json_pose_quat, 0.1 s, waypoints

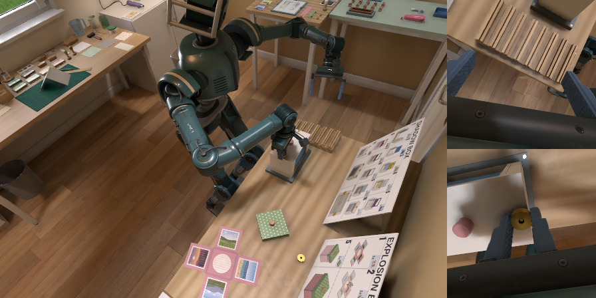R 449 -128 143, 0 0 -100, 6 -100 0, 23. L 466 228 180, 16 -54 -82, -96 -28 -1, 110. Base. Camera 729 -748 1011, -44 46 -77, 81 58 -12
{"right": {"position": [0.449, -0.128, 0.143], "rotation": [0.001, -1.000, -0.030, 0.002], "gripper": 0.023}, "left": {"position": [0.466, 0.228, 0.180], "rotation": [0.176, 0.762, -0.576, 0.240], "gripper": 0.110}, "base": [0.000, 0.000, 0.000]}

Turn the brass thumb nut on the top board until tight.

{"right": {"position": [0.449, -0.128, 0.144], "rotation": [-0.002, -0.953, 0.303, 0.003], "gripper": 0.019}, "left": {"rotation": [0.178, 0.760, -0.579, 0.237]}}
